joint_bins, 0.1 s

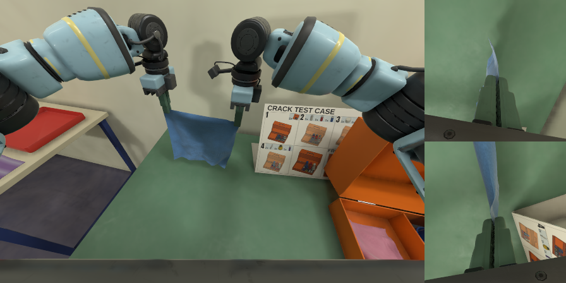R joints 116 20 -81 84 98 -103 -11, 505 -78 290, 1 1 -100, 97 -24 1, 2. L joints 123 23 -93 69 -78 98 -58, 574 156 293, 0 1 -100, 97 -25 0, 2. Torso joints 476. Base. Head 0 44. Camera 148 0 550, 72 0 -70, 0 -100 0

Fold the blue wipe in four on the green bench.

128 128 128 128 128 128 128 0 128 128 128 128 128 128 128 0 128 128 128 128 128 128
